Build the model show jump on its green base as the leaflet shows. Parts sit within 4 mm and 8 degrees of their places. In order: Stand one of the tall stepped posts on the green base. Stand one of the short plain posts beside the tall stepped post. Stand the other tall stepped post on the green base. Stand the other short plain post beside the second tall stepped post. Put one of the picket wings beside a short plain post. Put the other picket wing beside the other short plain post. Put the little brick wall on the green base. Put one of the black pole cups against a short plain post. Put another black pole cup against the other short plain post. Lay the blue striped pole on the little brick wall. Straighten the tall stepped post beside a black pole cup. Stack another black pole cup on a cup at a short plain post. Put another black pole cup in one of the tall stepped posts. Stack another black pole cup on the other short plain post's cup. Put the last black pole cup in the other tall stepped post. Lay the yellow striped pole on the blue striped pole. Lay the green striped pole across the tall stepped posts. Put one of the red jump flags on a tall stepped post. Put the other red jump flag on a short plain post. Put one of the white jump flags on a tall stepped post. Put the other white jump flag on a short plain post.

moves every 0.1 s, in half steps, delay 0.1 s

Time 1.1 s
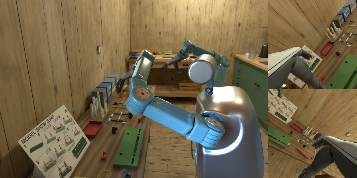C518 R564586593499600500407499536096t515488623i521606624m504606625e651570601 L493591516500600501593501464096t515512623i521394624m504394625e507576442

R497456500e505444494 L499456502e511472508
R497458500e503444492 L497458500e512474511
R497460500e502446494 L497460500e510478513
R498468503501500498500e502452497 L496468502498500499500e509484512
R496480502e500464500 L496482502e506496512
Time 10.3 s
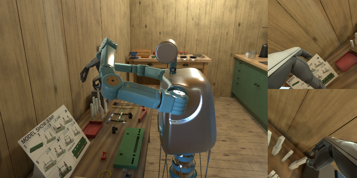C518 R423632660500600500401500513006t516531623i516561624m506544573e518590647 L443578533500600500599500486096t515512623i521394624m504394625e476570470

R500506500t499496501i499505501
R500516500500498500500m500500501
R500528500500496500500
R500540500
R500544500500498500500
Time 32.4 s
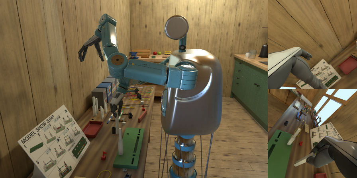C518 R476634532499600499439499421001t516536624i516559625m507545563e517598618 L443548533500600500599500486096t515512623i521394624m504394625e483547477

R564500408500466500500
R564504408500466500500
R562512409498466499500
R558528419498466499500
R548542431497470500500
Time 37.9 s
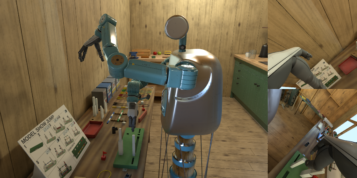C518 R500637497499600499485499401013t515527624i515567625m506544574e510599593 L443549533500600500599500486096t515512623i521394624m504394625e483547478

B501458500
B502448500
B502444501
B501447501
B501455500
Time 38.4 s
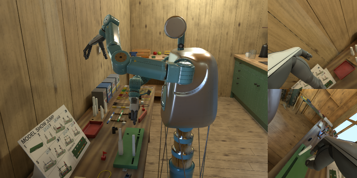C518 R502637520499600499485499401013t515527624i515567625m506544574e512599615 L445549556500600500599500486096t515512623i521394624m504394625e486548500

B501467500
B501482500
hold
hold
hold
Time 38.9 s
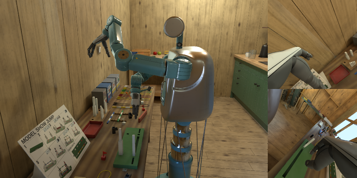C518 R504637536499600499485499401013t515527624i515567625m506544574e514599631 L447549572500600500599500487096t515512623i521394624m504394625e488547515

hold
hold
R500500500
hold
hold
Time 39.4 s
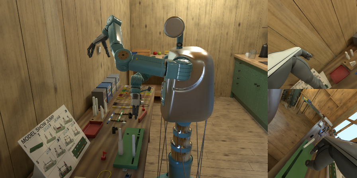C518 R504637535499600499485499401013t515527624i515567625m506544574e514599630 L447549571500600500599500487096t515512623i521394624m504394625e488547515

hold
R488498513500506500500t500498500i500502500
R474498528500514500500
R459496549500524500500i500501500
R445496564500530500500
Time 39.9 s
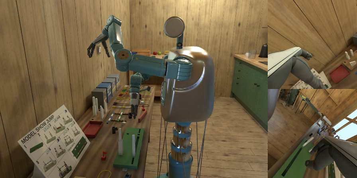C518 R501636537499600499481499402015t515526624i515568625m506544574e514599632 L447548571500600500599500487096t515512623i521394624m504394625e488547515

R434494576500534500500
R432494579501536498500
R432492579501538498500
R432492579500538500500
R432494579500538500500
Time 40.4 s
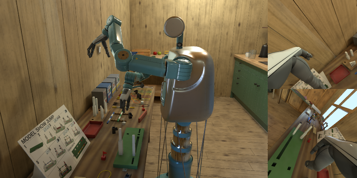C518 R484635556499600500452499412015t515526624i515568625m506544574e517598646 L447549571500600500599500487096t515512623i521394624m504394625e488548515

R432494579500538500500
R430494578502538501500
R430494578502538501500
R430492580500536500500
R430492580500536500500e502482524
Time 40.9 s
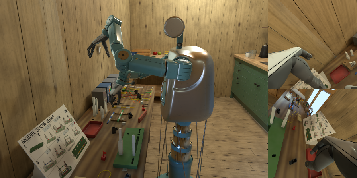C518 R466633577499600500425499434015t515526624i515568625m506544574e520596656 L447549571500600500599500487096t515512623i521394624m504394625e488548515

R432492579500538500500
R431494576500538500500
R432494579500538500500
R432492579502538501500
R432492579502538501500
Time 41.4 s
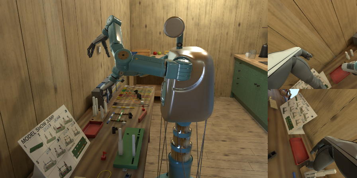C518 R448631598500600499407500463015t515526624i515568625m506544574e520592660 L447549571500600500599500487096t515512623i521394624m504394625e488548515

R430492578500536500500
R430494578500536500500
R430494578502538501500
R435500574502536501500
R440504567502532501500
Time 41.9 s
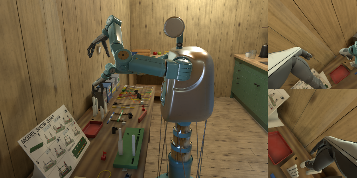C518 R429629619500600500400500497015t515526624i515568625m506544574e516588657 L447548571500600500599500487096t515512623i521394624m504394625e488548515

R456512549502520501500
R473514530502510501500
R488512513
hold
hold
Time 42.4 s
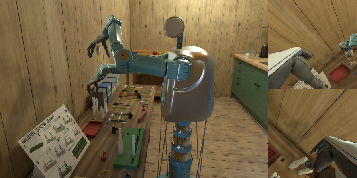C518 R419632631500600500401500514015t515526624i515568625m506544574e512585652 L447549571500600500599500487096t515512623i521394624m504394625e488548515

hold
hold
R502512501499498502500t500502500i500498500
R503524500497496500500t500504500i500497500m500500499
R503538500498494499500t500501500i500499500m501500500
R501546498t500504499i500496499m500500499e502510494
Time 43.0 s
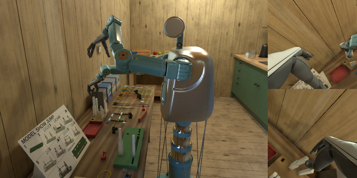C518 R419634631500600500401500512013t515527624i516567625m506544574e513587652 L447548571500600500599500487096t515512623i521394624m504394625e488548515

R500542497t500499500i499500500m500500501
R500530500
R500516500
hold
hold
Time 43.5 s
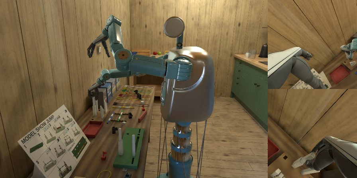C518 R420643630500600499401500510012t515528624i515566625m506544575e513589650 L447549571500600500599500487096t515512623i521394624m504394625e488548515

hold
Rt500504500i501495500
hold
Ri501495500
Rt500503500i500495500
Rt500503500i500495500
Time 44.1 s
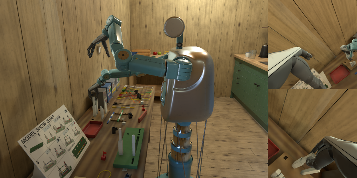C518 R420643630500600499401500510006t515531624i516561625m506544575e513589650 L447548571500600500599500487096t515512623i521394624m504394625e488548515

Rt500503500i500495500
Rt500499500i500499500
Rt500506498i501493497m500500498
Rt501513496i502487495m500500497
Rt502517495i503485494
